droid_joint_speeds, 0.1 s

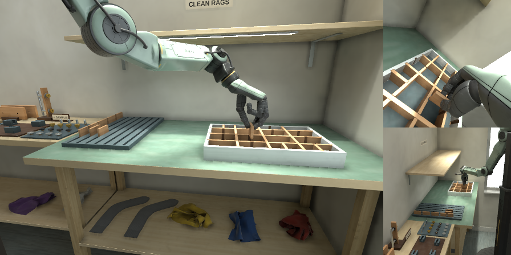R joints -18 22 65 -36 -65 56, 704 96 105, 2 -10 -99, 86 -51 7, 4, tips 20 43 148, 31 66 150, 8 66 149, -14 46 70. Torso joints 824. Base. Camera 255 -464 295, 35 89 -28, 93 -37 -2

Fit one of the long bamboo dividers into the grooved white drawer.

[0.00, 0.00, -0.04, -0.01, 0.04, 0.02, 1.00, 0.000, 0.000, 0.000, 0.000, 0.000, 0.000, 0.000, 0.000, 0.000, 0.000, 0.000, 0.000, 0.000, 0.000, 0.000, 0.00]
